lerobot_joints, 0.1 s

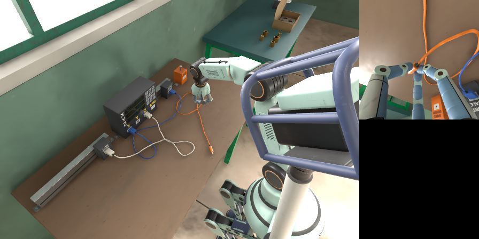R joints 21 13 95 -7 55 -23, 455 -220 59, 2 -20 -98, 99 11 -1, 6, tips 0 -23 144, 4 0 144, -6 0 145. Torso joints 101. Base. Camera 92 557 885, 35 -55 -76, -84 -55 1
{"j1.pos": 21.4, "j2.pos": 13.3, "j3.pos": 95.4, "j4.pos": -7.4, "j5.pos": 54.7, "j6.pos": -23.1, "grip.pos": 4, "thumb_x.pos": 0.0, "thumb_y.pos": -23.1, "thumb_z.pos": 144.2, "index_x.pos": 3.6, "index_y.pos": 0.1, "index_z.pos": 144.4, "middle_x.pos": -6.0, "middle_y.pos": -0.2, "middle_z.pos": 145.1, "t1.pos": 101.3, "forward.pos": 0.0, "left.pos": 0.0, "turn_left.pos": 0.0}

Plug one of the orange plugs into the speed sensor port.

{"j1.pos": 22.6, "j2.pos": 14.1, "j3.pos": 94.6, "j4.pos": -7.4, "j5.pos": 52.4, "j6.pos": -33.6, "grip.pos": 15, "thumb_x.pos": 0.0, "thumb_y.pos": -5.8, "thumb_z.pos": 136.4, "index_x.pos": -22.0, "index_y.pos": -12.7, "index_z.pos": 123.8, "middle_x.pos": 21.0, "middle_y.pos": -11.9, "middle_z.pos": 122.9, "t1.pos": 101.3, "forward.pos": -0.1, "left.pos": 0.0, "turn_left.pos": 0.0}
